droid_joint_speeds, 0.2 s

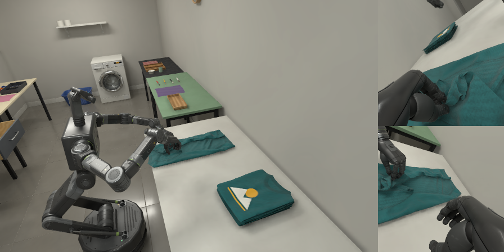R joints 91 59 -69 102 85 -66 8, 544 -230 992, 7 5 -100, 81 57 8, 40, tips 15 20 124, 21 74 125, 4 74 125, -13 75 122, -28 77 109. L joints 66 36 -66 90 80 -39 -17, 576 45 834, 18 -29 -94, -50 80 -34, 0, tips 15 -38 126, 22 -52 126, 4 -52 126, -12 -47 122, -28 -49 109. Torso joints 224. Base. Camera 366 -1376 1817, 22 84 -50, 95 -29 -7

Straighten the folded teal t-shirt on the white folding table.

[0.00, 0.00, 0.00, 0.00, 0.00, 0.00, 0.00, 0.59, 0.000, 0.000, 0.000, 0.000, 0.000, 0.000, 0.000, 0.000, 0.000, 0.000, 0.000, 0.000, 0.000, 0.000, 0.000, 0.20, -0.08, -0.05, -0.03, -0.07, -0.30, 0.20, 1.00, 0.000, 0.000, 0.000, 0.000, 0.000, 0.000, 0.000, 0.000, 0.000, 0.000, 0.000, 0.000, 0.000, 0.000, 0.000, 0.000, 0.000, 0.000, 0.00]
